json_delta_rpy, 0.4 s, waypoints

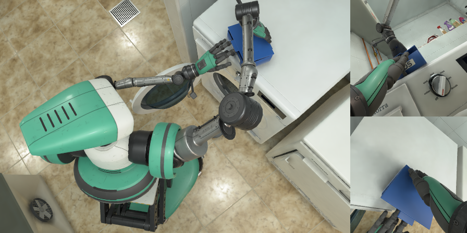R 577 -432 912, -22 34 -91, 47 -78 -41, 30, tips 56 104 74, 27 144 96, 5 154 101, -18 145 98, -40 123 85. L 519 -384 829, 38 -81 -44, -23 38 -90, 0, tips 56 -104 74, 17 -141 100, 3 -81 127, -18 -143 100, -40 -123 85. Camera 42 -378 1904, 20 17 -97, 13 -98 -15

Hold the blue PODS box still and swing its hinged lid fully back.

{"right": {"position": {"x": -1.5, "y": 3.2, "z": -1.9}, "rotation": {"roll": 1.9, "pitch": 1.1, "yaw": -0.5}, "grip": 0.28, "thumb": {"thumb_x": 0.2, "thumb_y": -0.7, "thumb_z": 0.9}, "index": {"index_x": -0.2, "index_y": -5.4, "index_z": 6.1}, "middle": {"middle_x": 0.1, "middle_y": 0.0, "middle_z": 0.1}, "ring": {"ring_x": -0.1, "ring_y": -0.2, "ring_z": 0.1}, "little": {"little_x": 0.7, "little_y": -5.9, "little_z": 6.3}}, "left": {"position": {"x": 3.2, "y": -5.8, "z": -1.2}, "rotation": {"roll": 0.3, "pitch": 0.7, "yaw": -0.3}, "thumb": {"thumb_x": -0.1, "thumb_y": -0.1, "thumb_z": 0.0}, "index": {"index_x": 9.0, "index_y": -2.0, "index_z": -1.0}, "middle": {"middle_x": -0.3, "middle_y": 5.3, "middle_z": 1.1}, "ring": {"ring_x": 1.0, "ring_y": -2.0, "ring_z": -3.0}, "little": {"little_x": 0.1, "little_y": 0.6, "little_z": 0.8}}}
